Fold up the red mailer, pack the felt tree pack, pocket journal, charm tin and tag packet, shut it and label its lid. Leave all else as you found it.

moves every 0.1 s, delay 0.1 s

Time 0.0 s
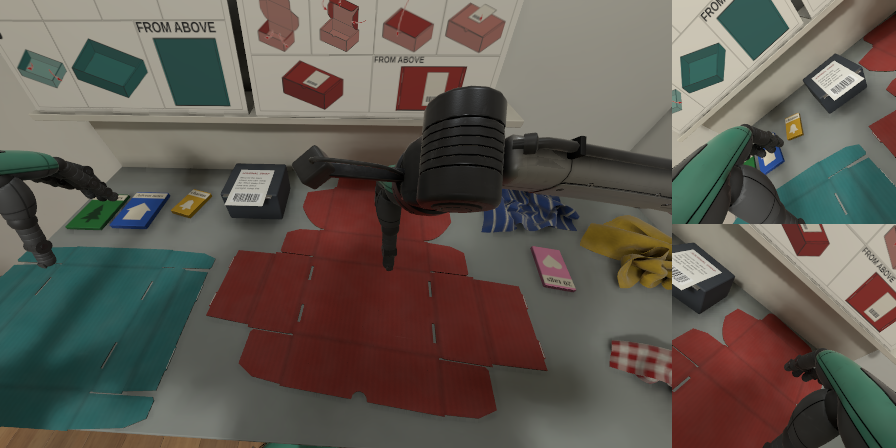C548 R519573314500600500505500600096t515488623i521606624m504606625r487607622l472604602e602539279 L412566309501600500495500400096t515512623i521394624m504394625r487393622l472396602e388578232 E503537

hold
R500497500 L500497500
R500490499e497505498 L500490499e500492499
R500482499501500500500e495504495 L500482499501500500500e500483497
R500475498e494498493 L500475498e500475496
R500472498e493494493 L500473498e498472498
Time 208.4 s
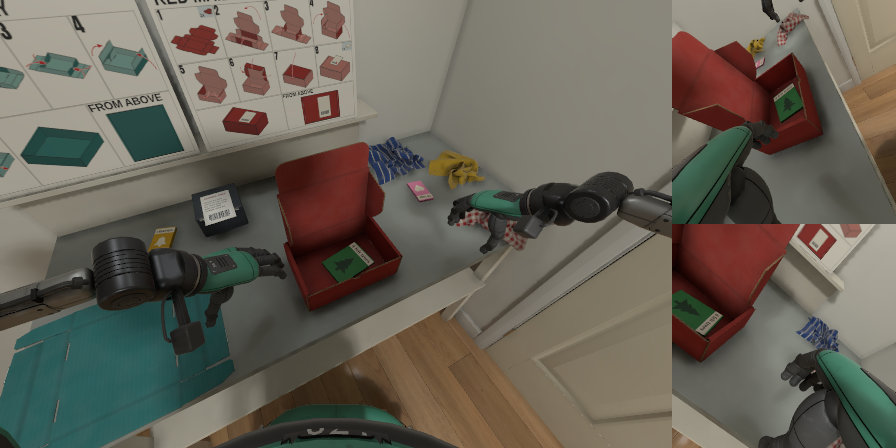C549 R572607339497600505449494586070t516504624i521589625m504589625r488590622l472592608e628542246 L454613303495600501432497427096t515525615i521381616m504380617r487380614l472383592e373541238 E500545

L424500525499473498500e501430490
L423500529499471498500
L424500529499470499500
L424500529500470499500
L424500529500470498500
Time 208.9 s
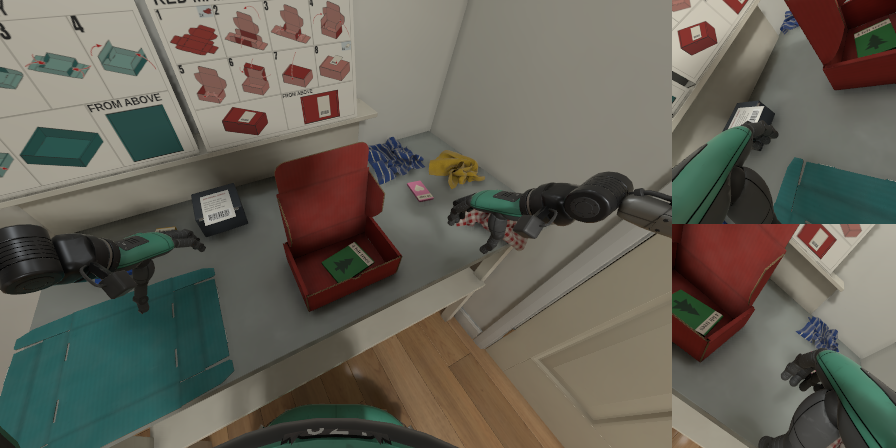C549 R572607339497600505449495586070t516504624i521589625m504589625r488590622l472592608e628542246 L414614317499600498477497403096t515525615i521381616m504380617r487380614l472383592e374518233 E500545

L423500529500470498500
L423500529499469499500
L424501530499469499500
L429506529500472499500
L438515526500476499500
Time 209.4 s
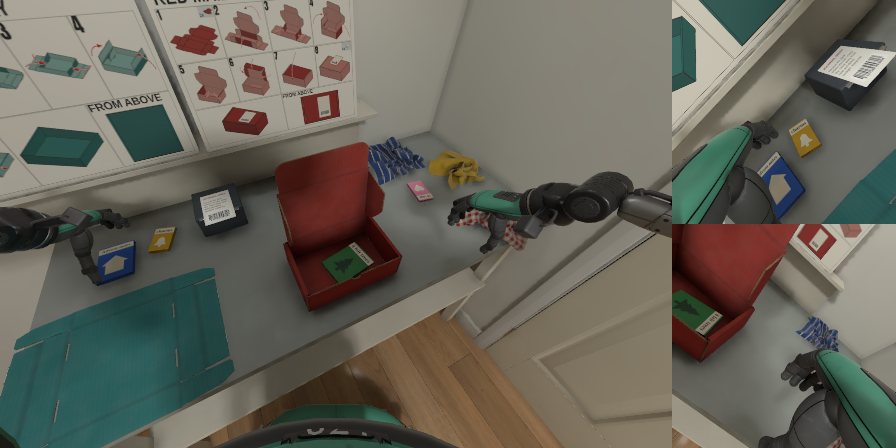C549 R572607339497600505449494586070t516504624i521589625m504589625r488590622l472592608e628542246 L375615332505600497530496405096t515525615i521381616m504380617r487380614l472383592e373526235 E500545

L455528521499483500500
L476540515499492500500
L492537509
L499520504
hold
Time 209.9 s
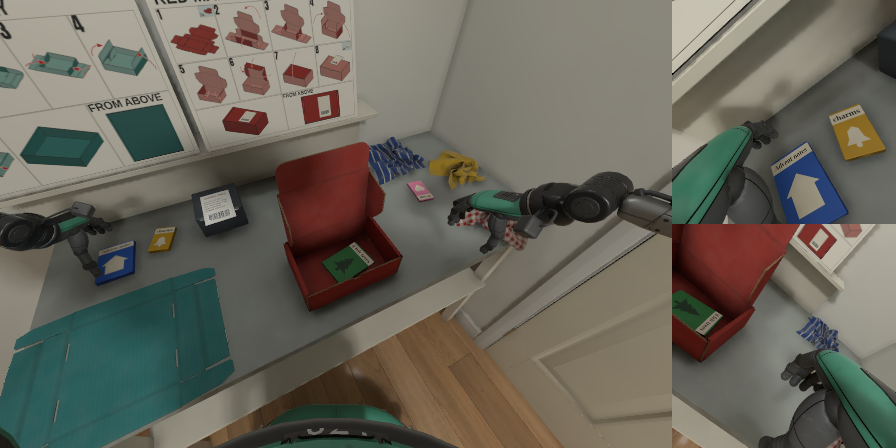C549 R572607339497600505449495586070t516504624i521589625m504589625r488590622l472592608e628542246 L363629339506600497544495410096t515525615i521381616m504380617r487380614l472383592e375548239 E500545

hold
hold
hold
L500510501500499500500t500498502i500502502m500502502r500502501l500501502
L500519501t500497501i500501500m500501500l500502502
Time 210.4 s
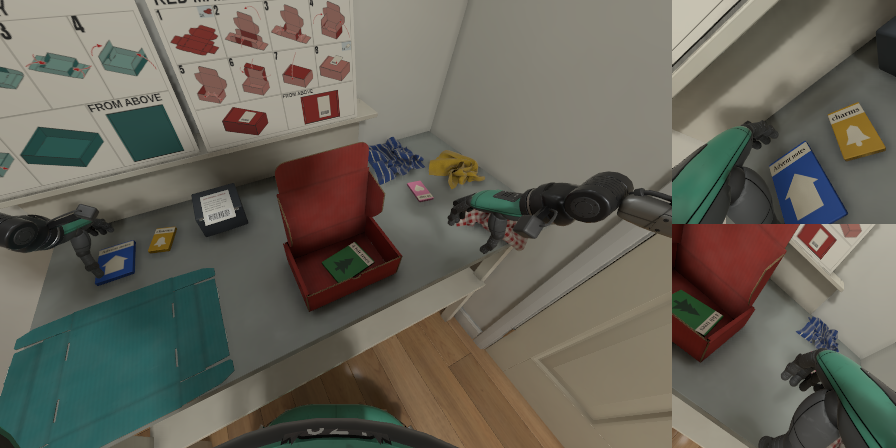C549 R572607339497600505449495586070t516504624i521589625m504589625r488590622l472592608e628542246 L363629340505600497544495410096t515525615i521381616m504380617r487380614l472383592e375548240 E500545

L500522501t500492503i500503501m500502500
L499519501t500499500i500501500m500501500
L500516500t500496502i500503502m500502501
L500512500t500492503i500506503m500503502
L500506500t501488504i500507503m500504501
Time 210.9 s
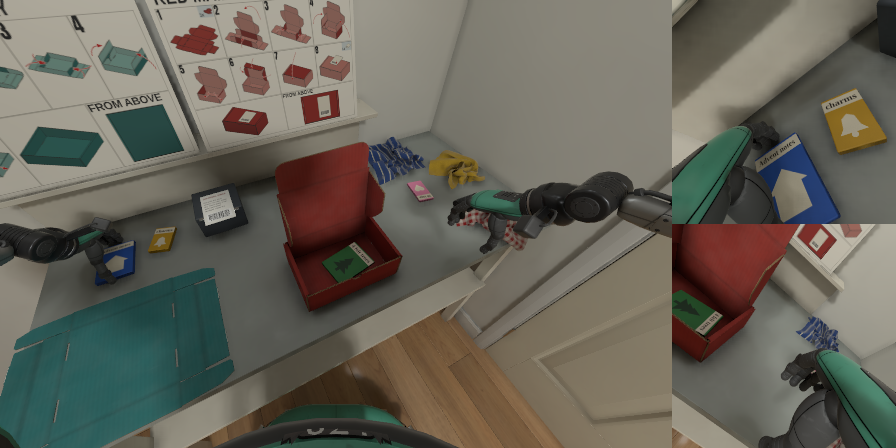C549 R572607339497600505449495586070t516504624i521589625m504589625r488590622l472592608e628542246 L363639340506600497544495410096t515518619i521386618m504383618r487382614l472387596e377556242 E500545

Lt500505498i500497499m500499500
L501502499t500510497m500498500
Lt500511496
Lt494501500m500498501
Lt494492504
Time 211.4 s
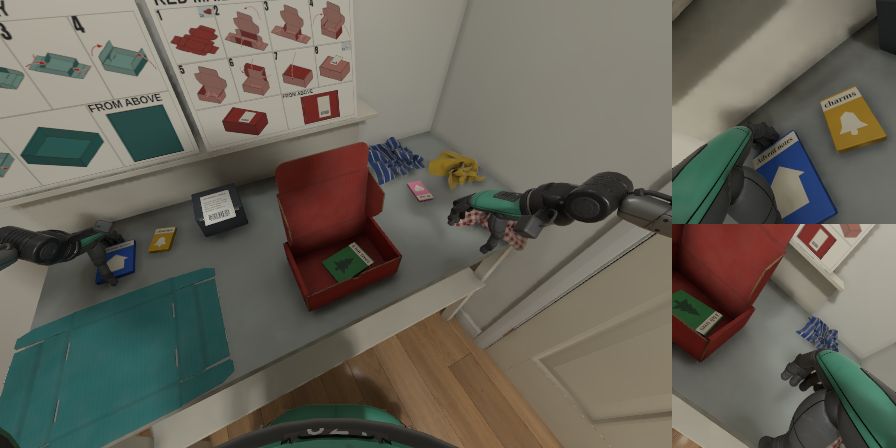C549 R572607339497600505449494586070t516504624i521589625m504589625r488590622l472592608e628542246 L363639340505600498544496410096t515523617i521383617m504383618r487382614l472387596e377556242 E500545

Lt496486506
Lt496493502
Lt498486504
Lt498485504
Lt498485504
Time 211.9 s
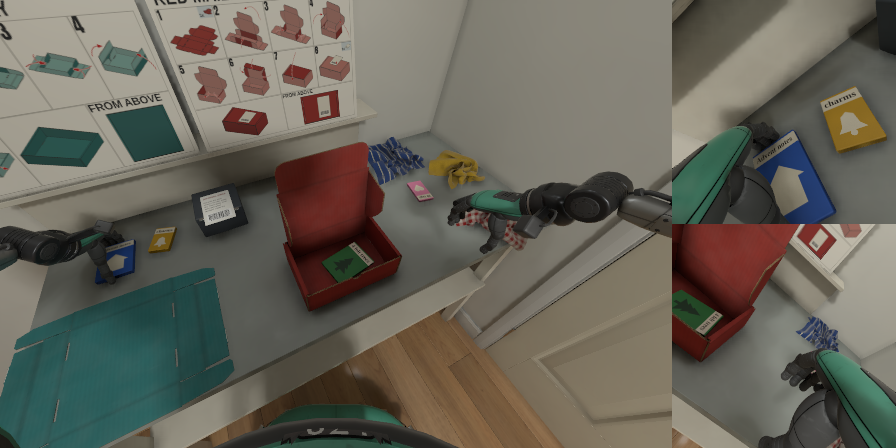C549 R572607339497600505449494586070t516504624i521589625m504589625r488590622l472592608e628542246 L363639340505600498544496410096t507507623i521383617m504382619r487382614l472387596e377556242 E500545

Lt497485502
Lt496485502
Lt497484502m500501500r500501501
L499502500500500500500
Li500503502m500503501
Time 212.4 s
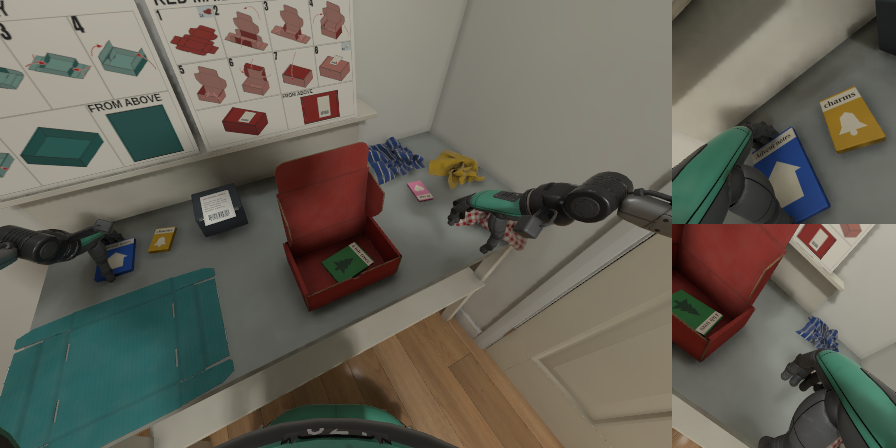C549 R572607339497600505449494586070t516504624i521589625m504589625r488590622l472592608e628542246 L363639340505600497544495411096t504502624i521380616m504380618r487380614l472386595e377556242 E500545

Lt500486502r500503502
hold
L499497500
L500488499
L502469497
L507453493500502500500
L526451487501510501500
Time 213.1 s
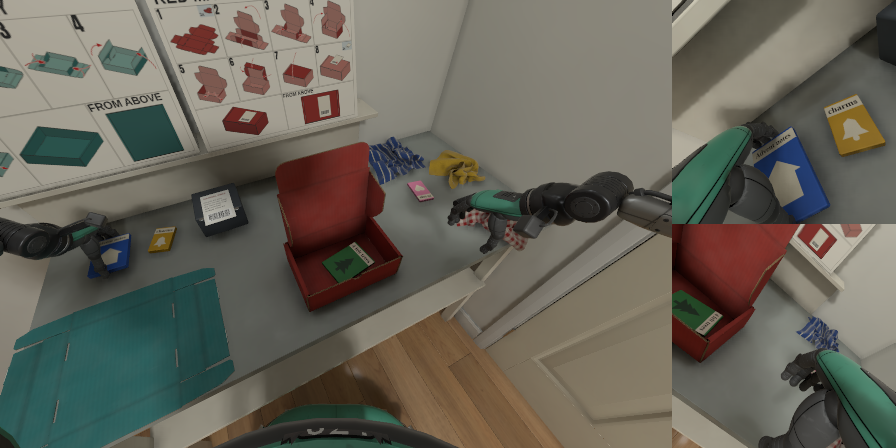C549 R572607339497600505449495586070t516504624i521589625m504589625r488590622l472592608e628542246 L364629339505600497544495410096t504501624i521380616m504379618r487379614l472386595e374547239 E500545

L547462480500518501500
L564478474499525500500
L572489471499528500500
L575494469500530500500
L576494469500531500500
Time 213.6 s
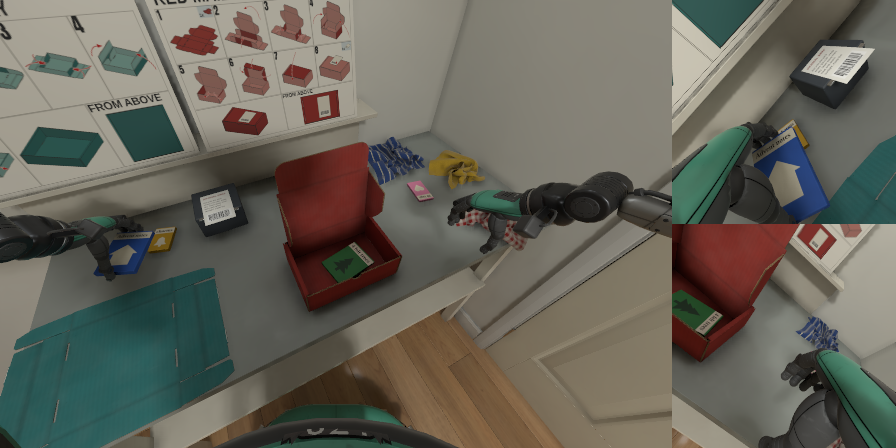C549 R572607339497600505449495586070t516504624i521589625m504589625r488590622l472592608e628542246 L394617326502600497503497400096t504501624i521380616m504379618r487379614l472386595e374522235 E500545

L576493469499531500500
L577494469499530500500
L577494469500530500500
L577494469500531500500
L577494471500530500500
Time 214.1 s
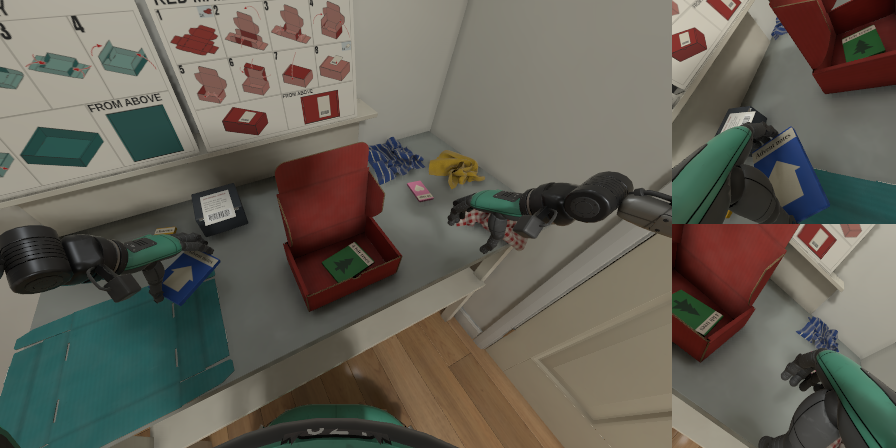C549 R572607339497600505449495586070t516504624i521589625m504589625r488590622l472592608e628542246 L433614310498600497451496413096t504501624i521380616m504379618r487379614l472386595e374522236 E500545

L575495475500527500500
L568496486500520500500e507593507
L561497497500514500500e520594517
L560497507501510500500e534586529
L563498517501506500500e548577541
